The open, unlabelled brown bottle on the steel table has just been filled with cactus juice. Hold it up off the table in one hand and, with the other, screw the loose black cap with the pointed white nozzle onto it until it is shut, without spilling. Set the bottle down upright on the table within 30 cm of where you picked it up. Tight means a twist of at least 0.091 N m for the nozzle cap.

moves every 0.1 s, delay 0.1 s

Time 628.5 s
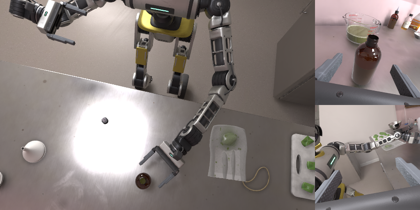C572 R428680380595515472470512405110e384732435 L485734251428529437434500575095e560726347

R500501499500500500497 L485507486500499500481
R501507493501503502500 L492503492
R501516485502506504491 L497501498500500500470
R501525477503509506500
R501532471504511507484 L500499500
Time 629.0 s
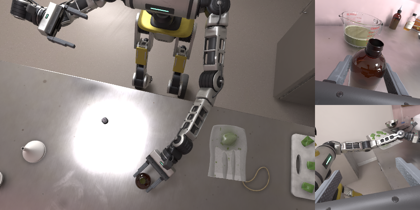C572 R428684377593518468466512407110e385732435 L480736247428529437434500575059e552723346

R501536467504513509500 L500493500
R501537466504514509489 L500485501
R500537466504514509500 L500477506
R500537466504514509494 L500475514499502500500
R500537465504514510500 L498481526499506500500
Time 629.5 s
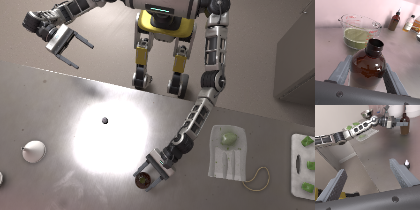C572 R428704358578536449442511419081e385734438 L480730248428529437434500575059e557721345

R500537466505514510493 L497488536500510500500
R500537466505515509500 L497492541500511500500
R499537467504515509494e502502490 L497491543500511501500
R499535468504514509500e504505486 L497492543500511501500
R499533469504513509497e506506483 L497492540500510500500
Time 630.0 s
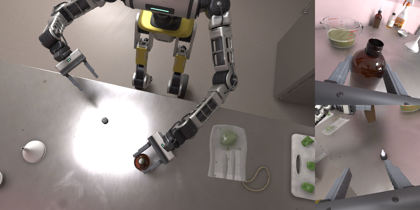C572 R428724340555553436422506438068e386734434 L479724268419529450448500585059e570726349

R500527475503511507500e506506484 L497493533500508500500
R500520482502508505500 L498495524500506500500
R499511490501505503500 L499497513500504500500
hold
hold
